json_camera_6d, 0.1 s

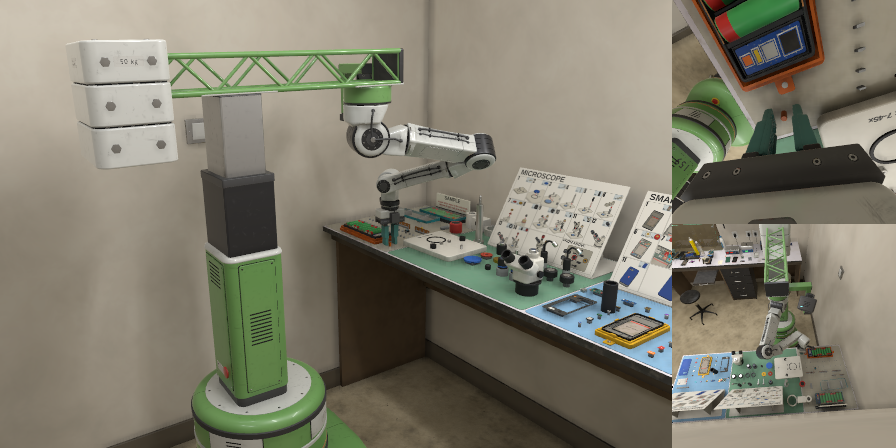R 195 62 2116, 3 96 27, 92 -13 36, 26. Base. Camera 671, -3 -96 -28
{"arm": {"position": [0.195, 0.062, 2.116], "rotation": [-0.386, -0.243, 0.890, 0.922, -0.129, 0.365], "gripper": 0.026}, "base": [0.000, 0.000, 0.000]}

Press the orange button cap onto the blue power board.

{"arm": {"position": [0.196, 0.062, 2.116], "rotation": [-0.378, -0.244, 0.893, 0.926, -0.126, 0.357], "gripper": 0.000}, "base": [0.000, 0.000, 0.000]}
